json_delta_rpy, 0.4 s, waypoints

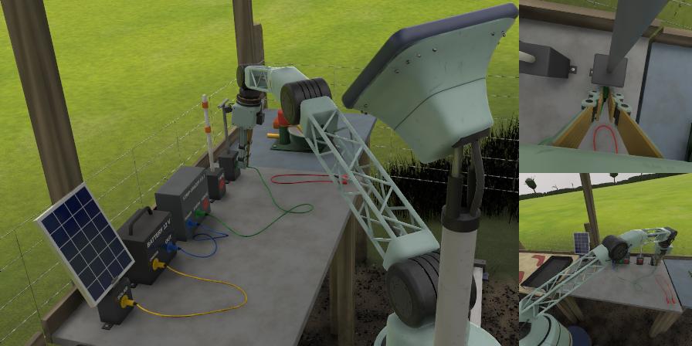R 775 -828 891, 16 1 -99, 1 -100 -1, 12. Base. Camera -29 1077 1858, 33 -84 -44, -94 -33 -7

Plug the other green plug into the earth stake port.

{"arm": {"position": {"x": 10.6, "y": -1.1, "z": -0.1}, "rotation": {"roll": -0.6, "pitch": -1.6, "yaw": -0.5}, "grip": 0.00}}
